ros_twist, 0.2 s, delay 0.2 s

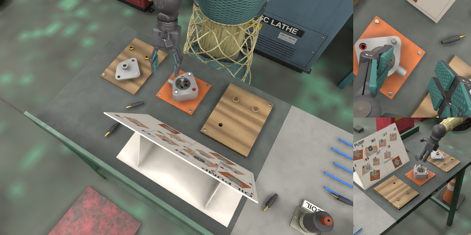R 673 -138 128, 33 4 -94, 7 -100 -2, 66. Camera 1184 45 824, -43 -12 -89, -27 96 0

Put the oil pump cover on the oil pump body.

twist: {linear: {x: -0.037, y: -0.217, z: -0.036}, angular: {x: -0.01, y: 0.01, z: -0.30}}
gripper: {position: 0.066}
